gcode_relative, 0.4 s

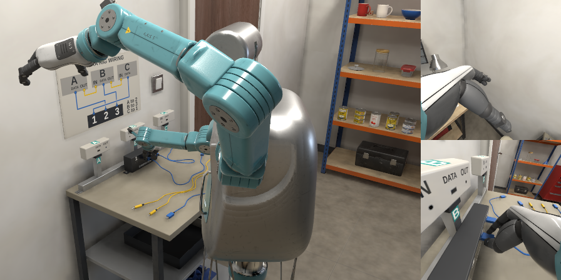R 469 -614 54, 44 -28 -85, -62 -78 -6, 2, tips 11 37 123, 16 61 126, 7 46 63. L 448 222 650, 41 -65 -64, -85 -52 -1, 96, tips 15 12 123, 21 -106 124, 4 -106 125. Base. Camera 56 1023 860, 7 -92 -39, -100 -8 2

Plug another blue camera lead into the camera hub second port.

T1 G91 G1 X-0.3 Y-1.7 Z0.0 A0.0 B0.0 C0.3 S0.0
T1 M100 (thumb) 1.5 0.2 -0.2
